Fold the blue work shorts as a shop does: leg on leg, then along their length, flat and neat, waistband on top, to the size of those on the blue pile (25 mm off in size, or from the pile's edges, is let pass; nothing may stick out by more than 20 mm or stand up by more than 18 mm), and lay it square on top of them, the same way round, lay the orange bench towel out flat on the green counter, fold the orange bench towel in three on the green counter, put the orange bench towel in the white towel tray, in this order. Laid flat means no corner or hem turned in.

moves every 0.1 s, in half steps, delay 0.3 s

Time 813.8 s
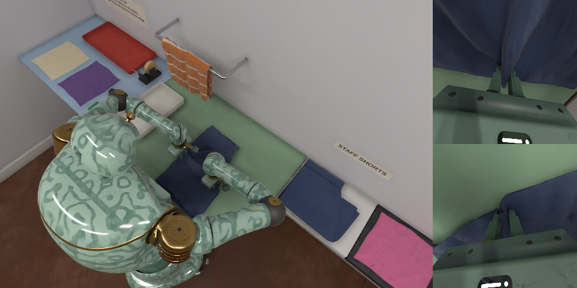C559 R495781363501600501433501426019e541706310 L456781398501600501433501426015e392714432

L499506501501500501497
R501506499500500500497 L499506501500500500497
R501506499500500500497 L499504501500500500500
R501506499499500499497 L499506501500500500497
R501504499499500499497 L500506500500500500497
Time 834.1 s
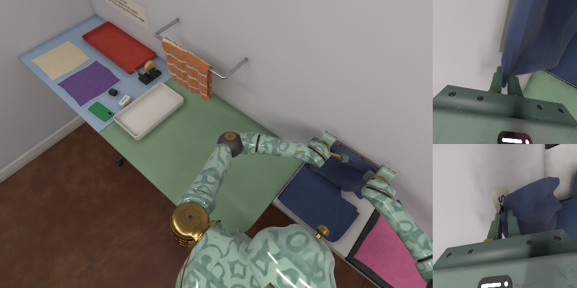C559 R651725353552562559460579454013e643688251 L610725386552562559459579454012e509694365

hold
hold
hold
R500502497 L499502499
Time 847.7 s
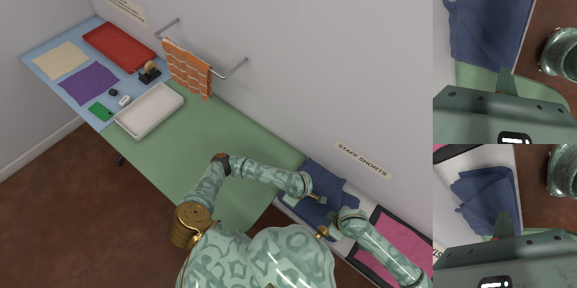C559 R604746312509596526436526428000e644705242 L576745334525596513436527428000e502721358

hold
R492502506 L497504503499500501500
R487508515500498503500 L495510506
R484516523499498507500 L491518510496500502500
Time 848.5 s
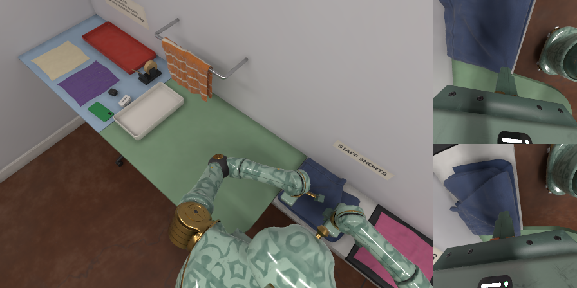C559 R601749317505597525435523427000e641708246 L575750336524597510435523427000e499723357

R477540525501498511500 L489542509493500505500
R481540521500498508500 L493544507494500503500
R482542516499500507500 L495544506496500502500
R484542512 L494542503
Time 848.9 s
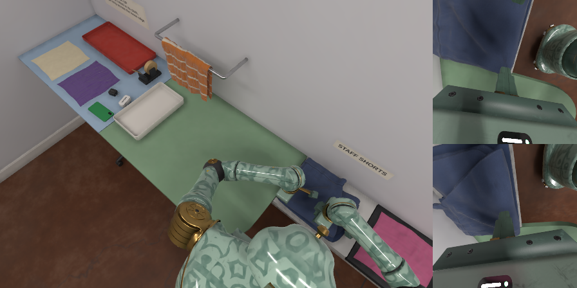C559 R595758324497597525435516426000e636715250 L572758339521598504434517426000e494730354

R488536510 L496536502
R493528505 L499528499500500500500
R496520502 L499520499
R497512500
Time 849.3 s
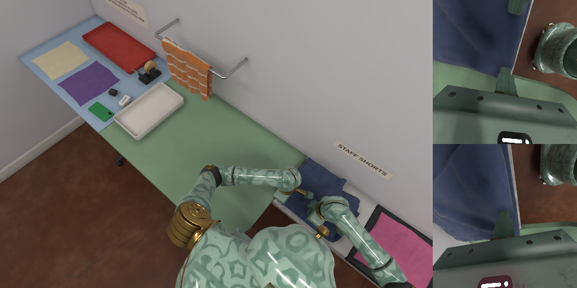C559 R592767327494597524434514426000e632720251 L572768340520598502434515426000e491735351

L500502500
hold
hold
hold
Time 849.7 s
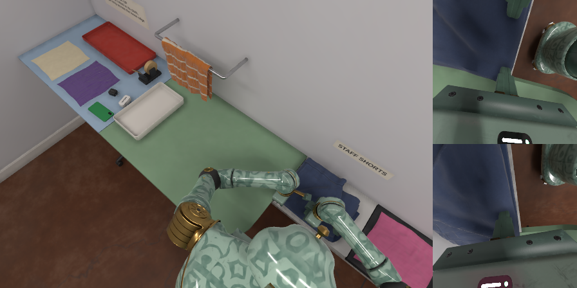C559 R591770327494597524434514426000e631722251 L572771340520598502434515426000e491736350

hold
hold
L500496500
hold
hold
L499500499
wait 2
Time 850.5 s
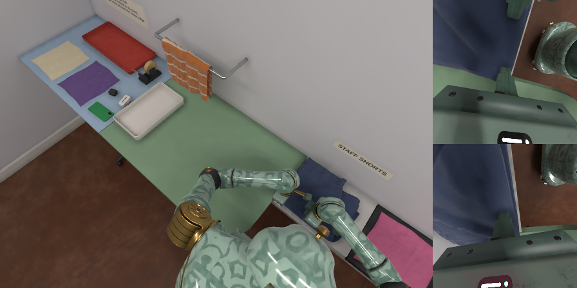C559 R591770327494597524434514426000e631722251 L572770340520598502434515426000e491736350

R499502499 L500502500
L500504500
R499502499 L501504499
R500502500 L500504497
R500502500 L499504499
R499502499 L499504499
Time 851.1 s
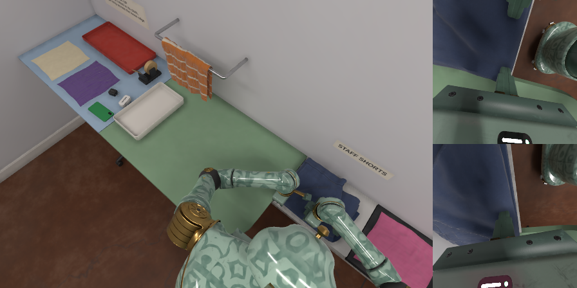C559 R591770327494597524434514426000e631722251 L572771340520598502434515426000e491736350

R499502499 L500504500
L500504500
R500502500
hold
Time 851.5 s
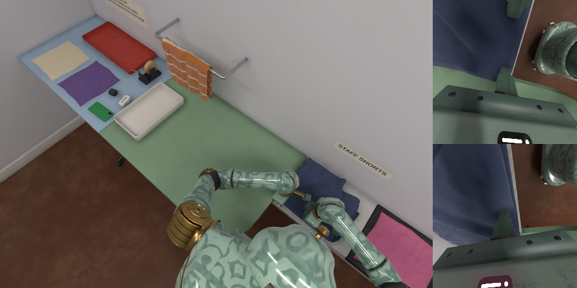C559 R591771327494597524434514426000e631723251 L572772340520598502434515426000e490737349

R499502499 L499502499
R499502499
hold
L500500500
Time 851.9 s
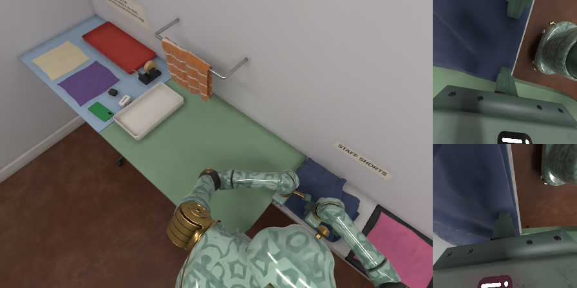C559 R591771327494597524434514426000e631723251 L572772340520598502434515426000e490737349

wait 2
R500502500
L500502500
R500502500 L500504500
R499504499 L499504499
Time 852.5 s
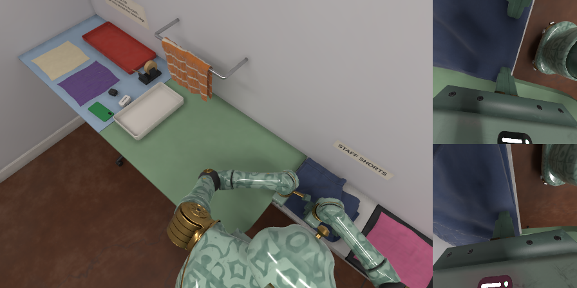C559 R591771327494597524434514426000e631723251 L572773340520598502434515426000e490737349

hold
R500502500 L500502500
R500502500 L500504500
R500504500
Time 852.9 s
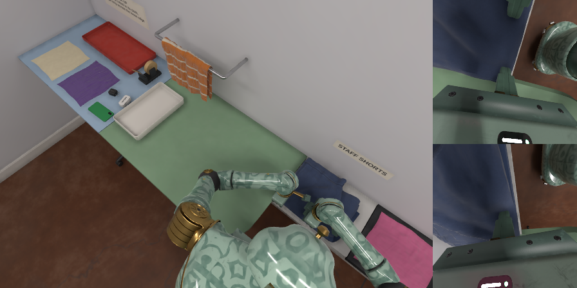C559 R591772327494597524434514426000e631723251 L572773340520598502434515426000e490737349

hold
R500502500 L500504500
R500504500
hold
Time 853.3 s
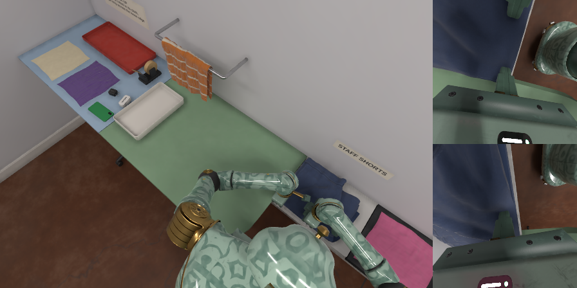C559 R591773327494597524434514426000e630724250 L572774340520598502434515426000e490737348

R499502499
hold
hold
L499504499
R500504500
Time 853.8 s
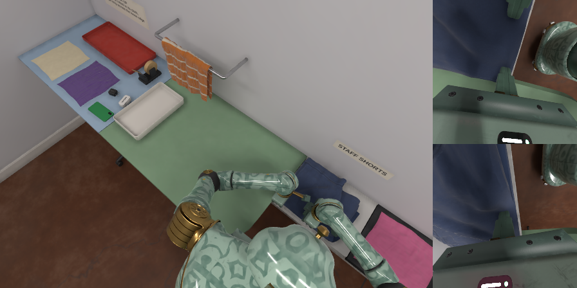C559 R591773327494597524434514426000e630724250 L572774340520598502434515426000e490738348

hold
L500504500
R500504500
L500504500
R499504499
L499506499
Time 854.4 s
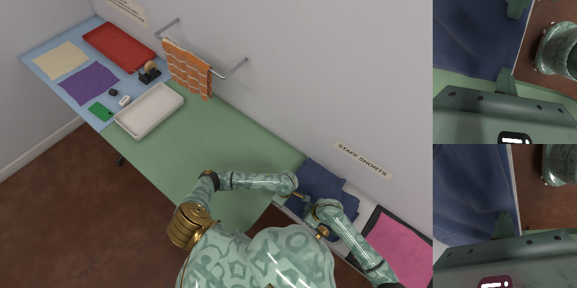C559 R591774327494597524434514426000e630724250 L572775340520598502434515426000e490738348

R500504500
R500504500
R500504500 L500502500
R500504500 L500504500
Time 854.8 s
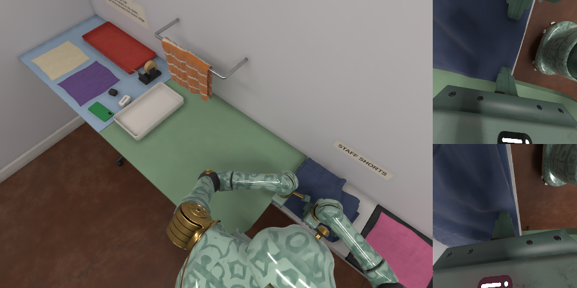C559 R591774327494597524434514426000e630724250 L572775340520598502434515426000e490738348

R500504500
L500504500
R500504500
R500506500
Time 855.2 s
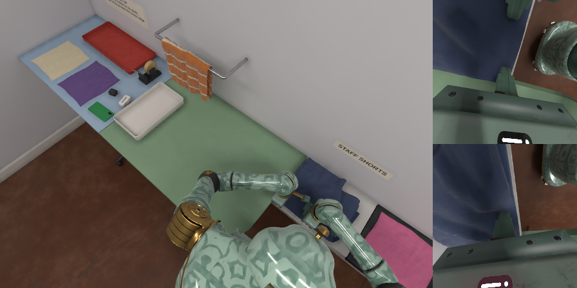C559 R591774327494597524434514426000e630725250 L572776340520598502434515426000e490738348

L499504499
hold
R501504499 L500504500
L500504500
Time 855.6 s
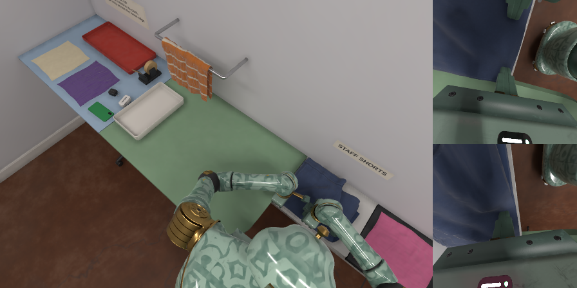C559 R591775327494597524434514426000e630725250 L572776340520598502434515426000e490738348

R500506500
L500504500
hold
R503504497 L499504499
R507502493 L499506499
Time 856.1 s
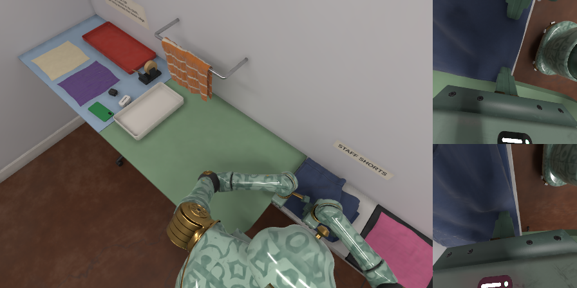C559 R591775327494597524434514426000e630725250 L572776340520598502434515426000e490738347

R512502490
R516502488
R518502486
R519504485
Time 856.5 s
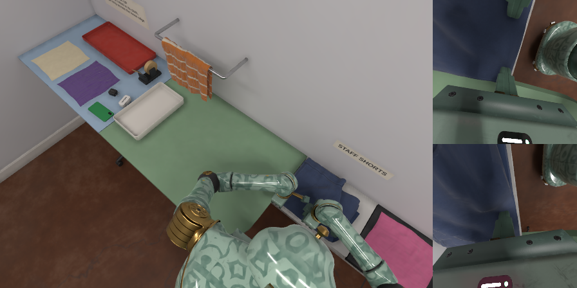C559 R592775327494597524434514426000e630725249 L572777340520598502434515426000e489739347

R518502486
R519502488
R521502486 L499506501
R521502486
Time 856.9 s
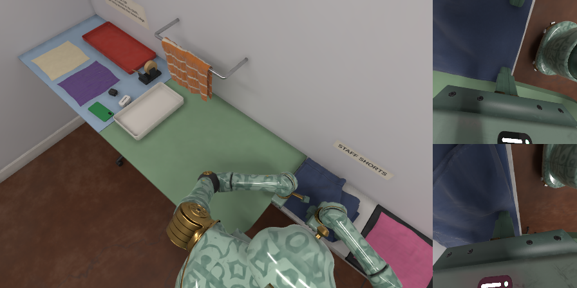C559 R595775324493597524434514426000e632724245 L572777340520598502434515426000e490739347

R521504486
R519502488
R521502486
R521502486
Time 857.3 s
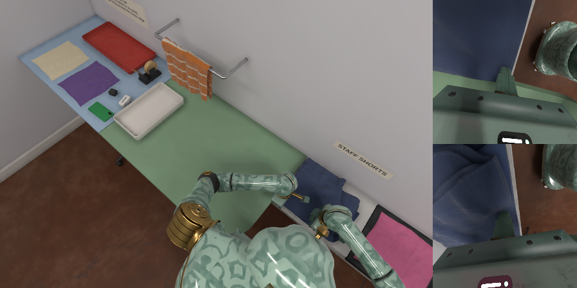C559 R598775321493597525434514426000e634724242 L572777340521598502434515426000e490739347

R519502488
R514504491
hold
hold
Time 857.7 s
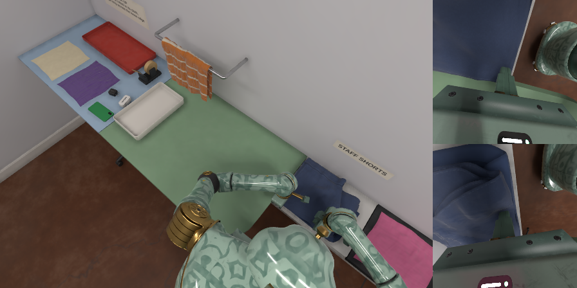C559 R602775319493597525434514426000e636723239 L572777340521598502434515426000e489739347

R507502498
R512502492
R518502489
R521504486
R521504486
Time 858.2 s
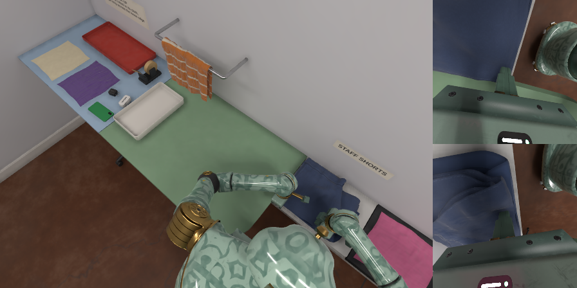C559 R603775318493597524434514426000e636723238 L572777340521598502434515426000e489739347

R521502486
R521502486
R521504486
R522504485
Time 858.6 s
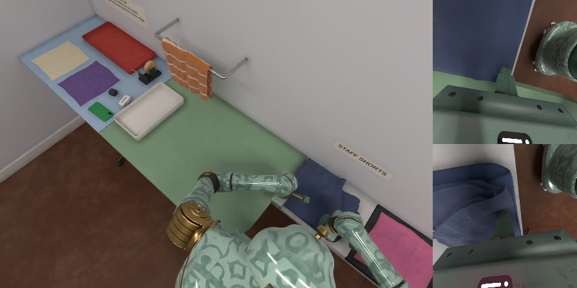C559 R606775316493597524434514426000e638722234 L572777340521598502434515426000e489739347

R523502483
R521502486497500500500
R519502488
R519502488
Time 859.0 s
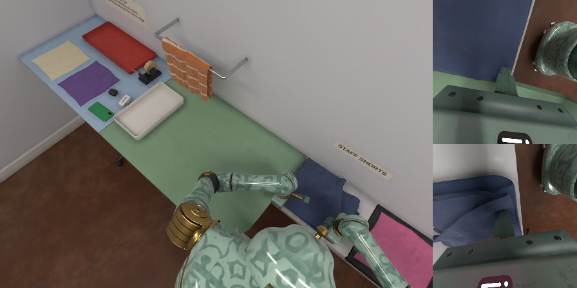C559 R610775313493597524434514426000e639721231 L572777340521598502434515426000e489739347

R521502486
R519502488
R514502491
hold
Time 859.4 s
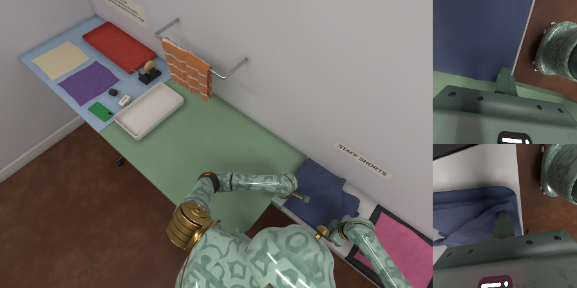C559 R613775310493597524435513426000e640720228 L572777340520598502434515426000e490739347

R508502497
hold
hold
R506492497 L497494503
R504482498498502496500 L499482501499500501500
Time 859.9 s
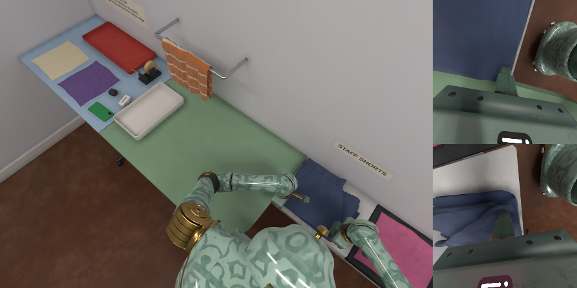C559 R615775309492597524435513425000e641720227 L572777339521598501434515426000e490739347

R500468503497502494500 L500466500497500500500
R496460504 L501456499497500497500
R496464502497502497500 L503462497497500497500
R499474499497502494500 L505474494497500497500
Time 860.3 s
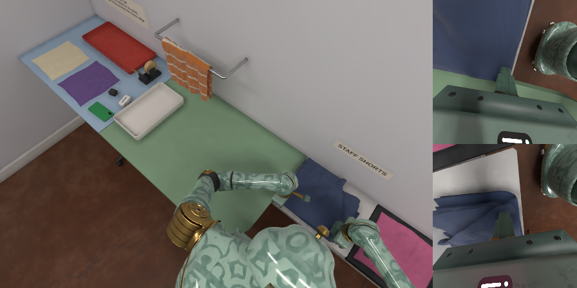C559 R615771309495597523434514426000e642718228 L572773340520598500434514426000e490737349

R504486498497500494500 L520488483497500497500
R508492497496500496500 L534496471
R511496491 L548500462499500499500e550508478
R514498488497500497500 L556500456499500499500e555508472
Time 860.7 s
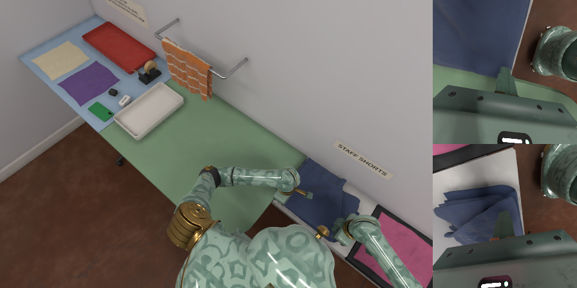C559 R615765310498598521434515426000e643714230 L574767338522597498435514426000e492734351

R514498488497500494500 L554500455497502497500e554504473
R512498492 L549500461e547502475
R507502495497502497500 L535502470
R504506496 L524506479
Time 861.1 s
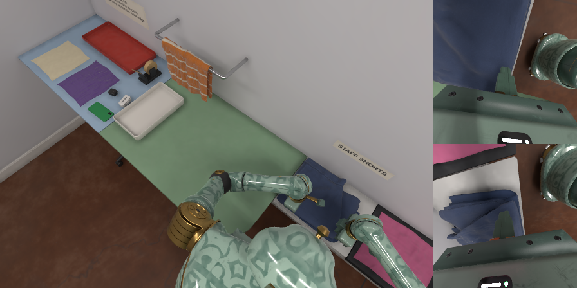C559 R618764307501598518434514426000e644713229 L585767329523597497434513426000e504735346

R501520499499500499500 L514522488
R500532500 L505536494499500499500
R497530500 L503536497
R499522499 L500526497
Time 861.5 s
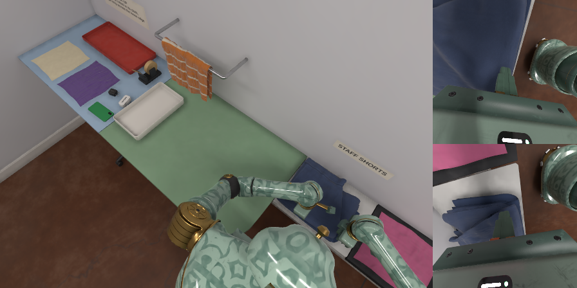C559 R619766307502599517434514426000e644713229 L591769324524597497434513426000e509736342

R500512500 L499514499
R500504500
hold
hold
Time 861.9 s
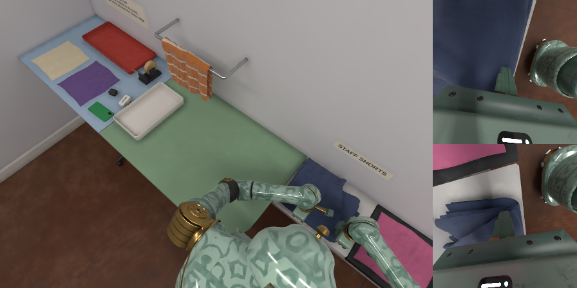C559 R619772307502599517434514426000e642716229 L592775324524597496434513426000e508739340

R499500499
R499502499
R499504499
R500506500
R500506500
R500504500
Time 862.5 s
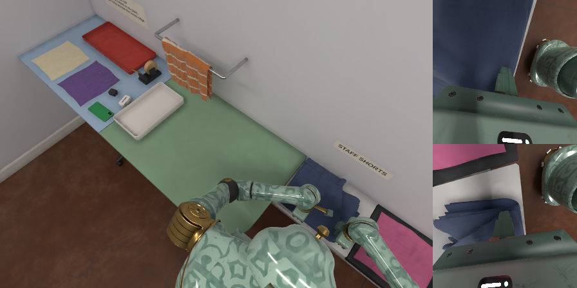C559 R619772307502599517434514426000e642716229 L591775324524597496434514426000e508739340

R500504500
R500504500
R500506500
R500506500
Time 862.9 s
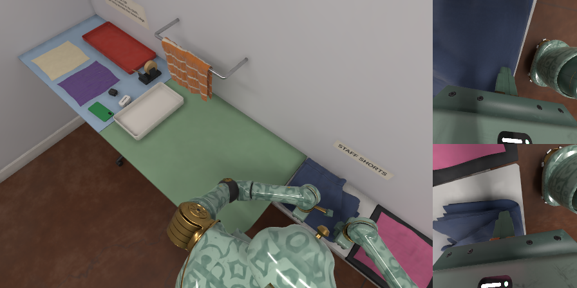C559 R619774307502599517434514426000e642717229 L591775324524597496434514426000e508739340

R499504499
R499504499
hold
R500502500
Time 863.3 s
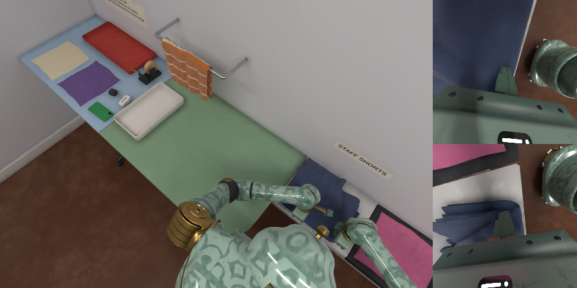C559 R619775307502599517434514426000e642718229 L591775324524597496434514426000e508739340

hold
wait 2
R499502499 L492500503
R499504499 L486500509
L482500514
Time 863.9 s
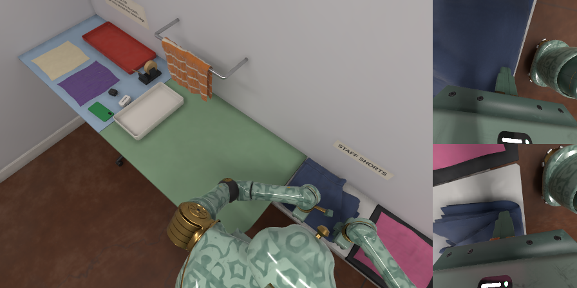C559 R619775307502599517434514426000e641718229 L591775324524597496434514426000e508739340

R500502500 L482500514
R500504500 L484500512
L482500514
L482500514
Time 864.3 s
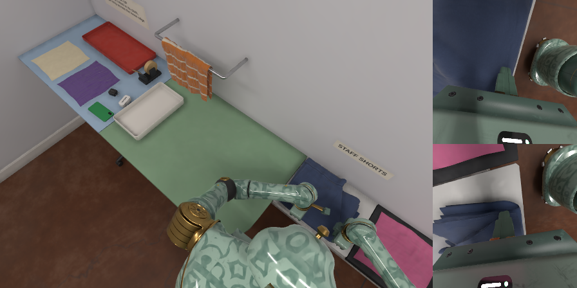C559 R619776307502599517434514426000e641718229 L588775326524597496434513426000e505739341

R500502500 L484500512
R501504499 L484502512
L484500512
L484500512
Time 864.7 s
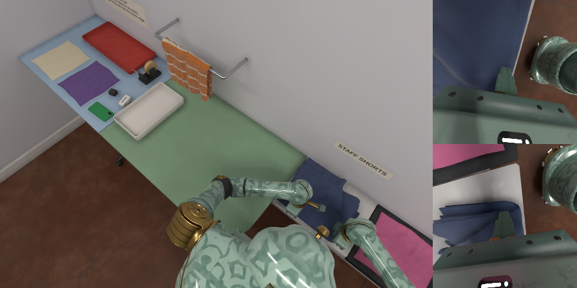C559 R619776307502599517434514426000e641718229 L585775329524597496434513426000e501739343

R500504500 L484502512
L484500512
L484500512
L484500512
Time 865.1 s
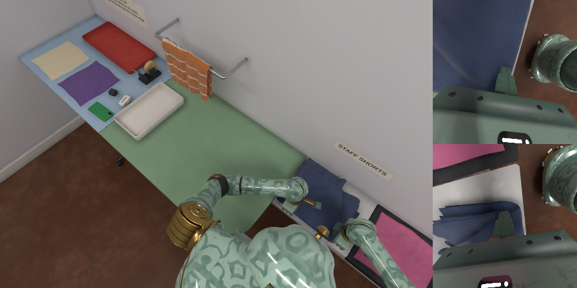C559 R619776307502599517434514426000e641718228 L581775331524597496434513426000e497739345

R500504500 L484502512
L484500512
L484500512
L485500513
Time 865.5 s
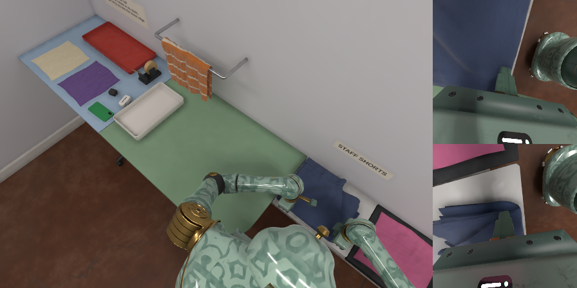C559 R619777307502599517434514426000e641719228 L578775334524597496434513426000e494738346

L485500513
R499504499 L484500512
L484500512
L484500512
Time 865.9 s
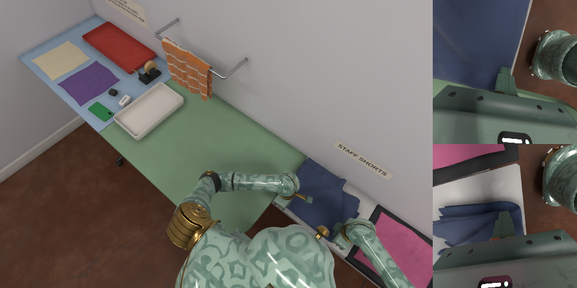C559 R619777307502599517434514426000e641719229 L574775337524597496434513426000e490738348

R501504499 L484502512
hold
R500504500
L500500500
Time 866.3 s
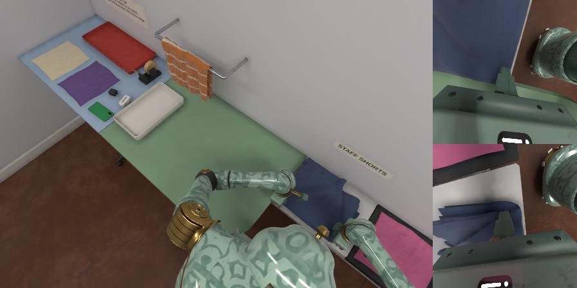C559 R619777307502598517434514426000e641719228 L571775340524597496434513426000e486737349

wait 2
R499490499 L500488500503500500500
R500474500500500500500 L500474500
R500458500501500499500 L501460501506498500500
R499446501504500498500 L503450503506498500500
